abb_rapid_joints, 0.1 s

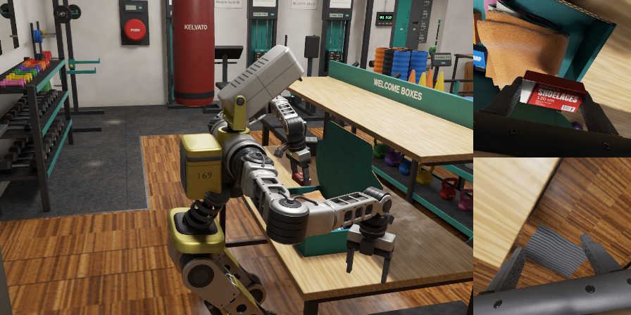R joints 83 97 -88 120 -92 86 -21, 305 -424 80, 0 0 -100, 70 -71 0, 80. L joints 105 37 -96 134 89 -87 103, 325 103 142, 21 3 -98, -11 99 0, 79. Torso joints 315. Base. Camera -286 -1321 750, 23 91 -33, 97 -24 2
T_ROB_R: MoveAbsJ [83.0,97.0,-87.7,120.4,-91.7,85.7,-21.3], vmax, fine, tool0;
T_ROB_R: g_MoveTo 80.5;
T_ROB_L: MoveAbsJ [105.2,37.0,-95.9,134.0,89.2,-86.8,103.2], vmax, fine, tool0;
T_ROB_L: g_MoveTo 79.0;
Set_torso [315.1];
Set_base [0.0,0.0,0.0];

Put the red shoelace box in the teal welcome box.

T_ROB_R: MoveAbsJ [83.1,97.0,-87.6,120.4,-91.5,85.8,-21.4], vmax, fine, tool0;
T_ROB_L: MoveAbsJ [105.4,25.6,-95.3,130.3,90.1,-86.2,109.4], vmax, fine, tool0;
T_ROB_L: g_MoveTo 76.8;
